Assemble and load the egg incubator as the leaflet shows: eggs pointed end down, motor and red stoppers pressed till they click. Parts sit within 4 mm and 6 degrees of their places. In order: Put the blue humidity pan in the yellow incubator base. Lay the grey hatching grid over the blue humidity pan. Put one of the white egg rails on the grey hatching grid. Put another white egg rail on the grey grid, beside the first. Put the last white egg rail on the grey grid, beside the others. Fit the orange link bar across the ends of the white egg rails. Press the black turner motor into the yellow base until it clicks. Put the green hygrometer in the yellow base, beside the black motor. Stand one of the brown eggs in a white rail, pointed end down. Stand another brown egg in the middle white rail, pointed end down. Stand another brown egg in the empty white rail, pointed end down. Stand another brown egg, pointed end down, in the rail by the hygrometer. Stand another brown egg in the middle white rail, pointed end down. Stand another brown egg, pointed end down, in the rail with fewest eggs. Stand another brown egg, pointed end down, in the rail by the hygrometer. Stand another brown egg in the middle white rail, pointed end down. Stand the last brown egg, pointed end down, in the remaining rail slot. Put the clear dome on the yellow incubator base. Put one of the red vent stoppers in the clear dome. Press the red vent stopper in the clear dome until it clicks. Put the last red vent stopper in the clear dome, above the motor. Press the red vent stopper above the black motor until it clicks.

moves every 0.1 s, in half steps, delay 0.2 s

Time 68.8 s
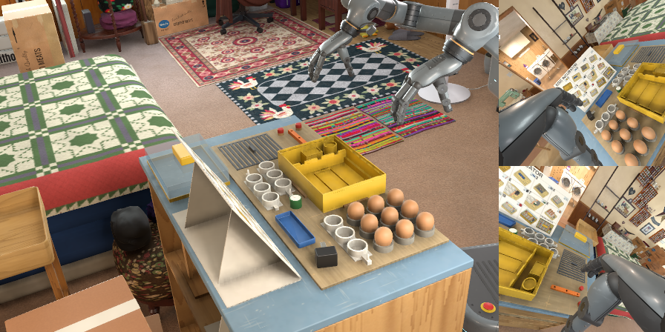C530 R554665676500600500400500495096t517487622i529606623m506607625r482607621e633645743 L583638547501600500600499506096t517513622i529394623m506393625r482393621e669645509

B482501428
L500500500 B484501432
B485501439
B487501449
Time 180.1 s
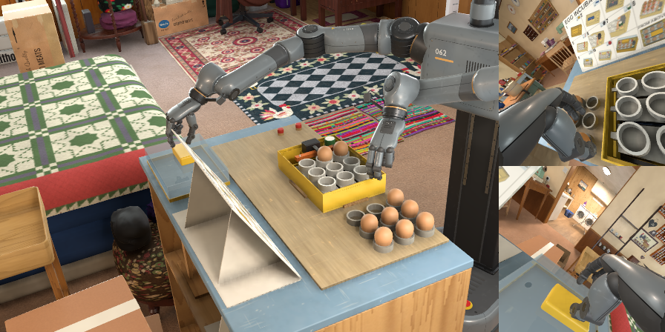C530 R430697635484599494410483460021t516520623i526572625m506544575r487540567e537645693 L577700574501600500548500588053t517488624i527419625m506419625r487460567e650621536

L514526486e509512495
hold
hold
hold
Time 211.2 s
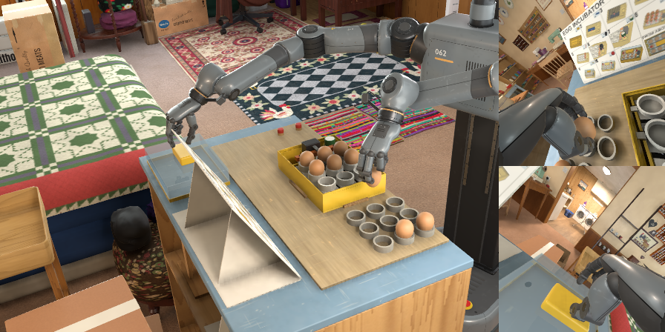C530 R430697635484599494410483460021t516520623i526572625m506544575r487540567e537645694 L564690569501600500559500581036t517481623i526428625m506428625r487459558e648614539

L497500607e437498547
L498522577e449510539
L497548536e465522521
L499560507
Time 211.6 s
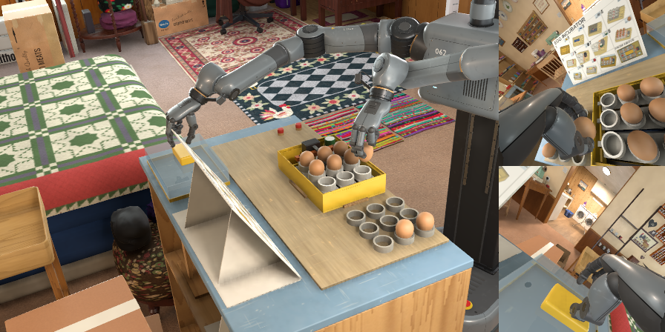C530 R430697636484599494410483460021t516520623i526572625m506544575r487540567e537645694 L563689593501600500559499581036t517481623i526428625m506428625r487458557e635613549

L501554498
L501538498
L500516500
hold
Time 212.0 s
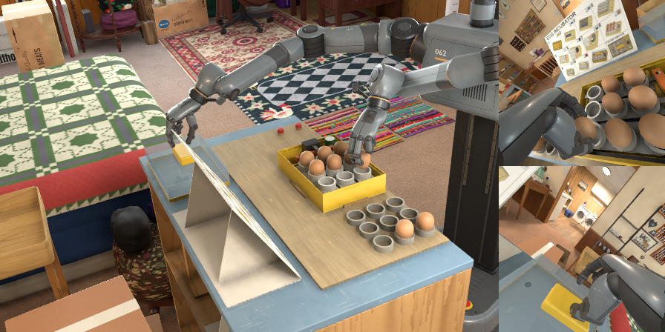C530 R430697635484599494410483460021t516520623i526572625m506544575r487540567e537645694 L563700596501600500559499580036t517481623i526428625m506428625r487458557e632619550

L500498500
hold
L501502498
L500508497501498498500
L500510497t501494499i500503499m500503499
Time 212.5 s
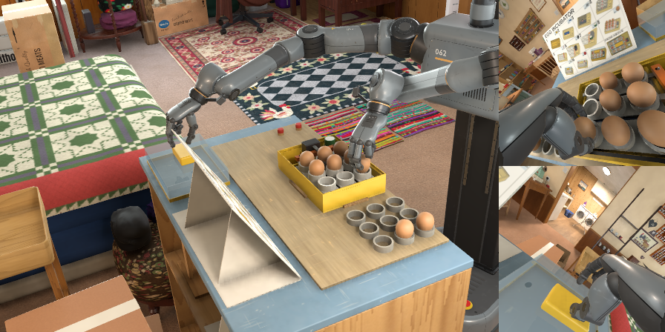C530 R430697635484599494410483460021t516520623i526572625m506544575r487540567e537645694 L563701596501600500559499580036t517481623i526428625m506428625r487458557e632619550

L501508498t500499500i500501500m500501500
Lt500501500i500499500m500499500
Lt500501500i500498500m500498500
Lt500502500i500497500m500497500
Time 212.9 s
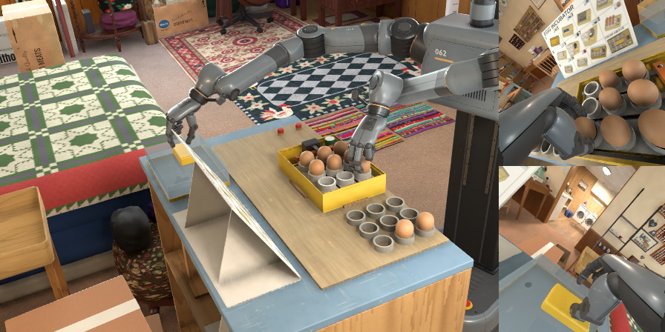C530 R430697635484599494410483460021t516520623i526572625m506544575r487540567e537645694 L563703595502600501559498581038t517482624i526428625m506427625r487458557e632620549

Lt500503500i500497500m500497500
L500500500t500505500i501494500m500494500r500501503
Ri500501500 Lt500503500r500501505
Rt500496501i501506501m500500505 Lm500497500r500501505
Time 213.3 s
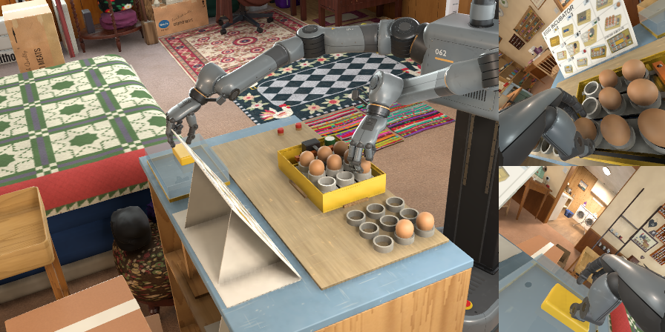C530 R430697635484599494410483460021t516520623i526572625m506544575r487540567e537645694 L563703595502600501559498581045t517485624i526424625m506423625r487458557e632620549

Rt500485502i501515502m500507525 Lr500501506
Rt500474500i502526500m500532544 Lr500501505
Rt501475499i502525498m500557543
Rt501480497m500556525 Lr500500502
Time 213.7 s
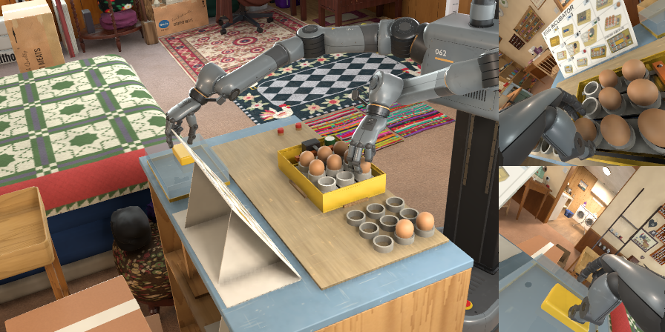C530 R430697635484599494410483460045t516507625i527587627m506550600r487540567e537645694 L563703595502600501559498581050t517487623i527420625m506420625r487460564e632620549

Ri501509497m500533506
Rm500514500
hold
Rm500503500 L500496500
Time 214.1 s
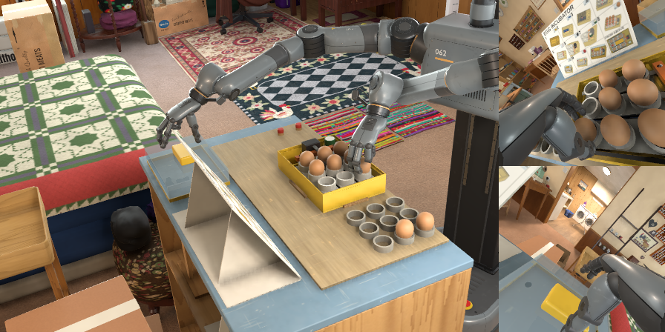C530 R430697635484599494410483460096t517488622i529605624m506604625r487540567e537645694 L563703595502600501559498581050t517487623i527420625m506420625r487460566e632620549

L500478500
L502460494t500501500i500498500m500499500
L510450472502498501500e535468482
L518454442
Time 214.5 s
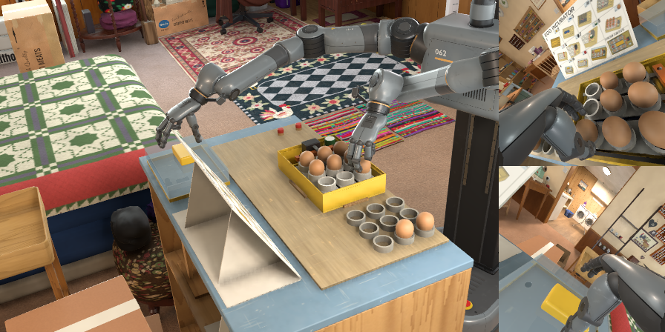C530 R430697635484599494410483460096t517487622i529606623m506607625r487540567e537645694 L563699595502600501559498581050t517487623i527420625m506420625r487460566e633618549

L525474410500496500500t500501500m500499500
L531496387499492502500
L534516379499492502500e578508452
L536530381500492500500e577506461
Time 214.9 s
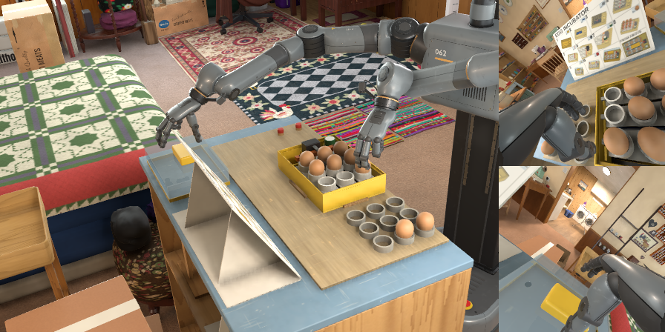C530 R430697635484599494410483460096t517487622i529606623m506607625r487540567e537645694 L568693577501600501556499583053t517488624i527419625m506419625r487460566e647615539

L535532382498492499500
L534532384498492499500
L531530390499492502500
L528528400499492502500
